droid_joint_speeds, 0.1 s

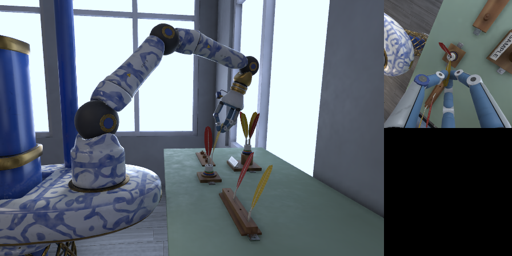R joints -43 38 -33 76 26 93 10, 460 219 199, -37 3 -93, 93 -1 -37, 0, tips 0 -8 147, 6 5 146, -6 5 146. Torso joints 496. Base. Camera 224 -685 345, 13 98 -16, 99 -13 2

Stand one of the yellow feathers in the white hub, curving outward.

[0.00, 0.02, 0.01, 0.07, 0.00, -0.08, -0.02, 0.96, 0.000, 0.000, 0.000, 0.000, 0.000, 0.000, 0.000, 0.000, 0.000, 0.000, 0.000, 0.000, 0.00]
